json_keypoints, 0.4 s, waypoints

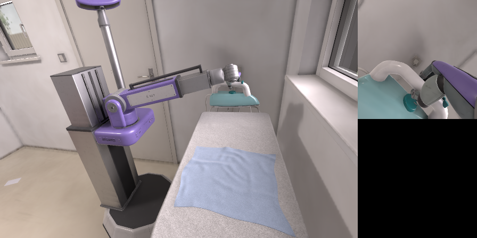R 631 284 1014, 3 49 -87, 1 87 49, 5, tips 15 36 121, 21 59 122, 4 51 121, -13 51 118, -27 58 107. Camera 670 -768 1337, -31 84 -44, 95 29 -12
{"arm": {"points": [627.1, 225.3, 1118.8, 630.6, 272.9, 1008.0, 631.0, 294.3, 1019.9], "thumb": [15.1, 35.6, 120.6], "index": [21.0, 59.2, 122.1], "middle": [4.0, 51.0, 121.2], "ring": [-12.6, 51.1, 117.9], "little": [-27.4, 58.0, 107.2]}}

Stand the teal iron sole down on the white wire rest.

{"arm": {"points": [626.0, 235.5, 1114.2, 630.3, 281.5, 1003.0, 630.5, 299.3, 1012.2], "thumb": [19.2, 70.7, 102.4], "index": [19.7, 35.8, 112.8], "middle": [4.1, 49.4, 120.7], "ring": [-11.0, 45.5, 115.0], "little": [-26.4, 58.0, 107.2]}}
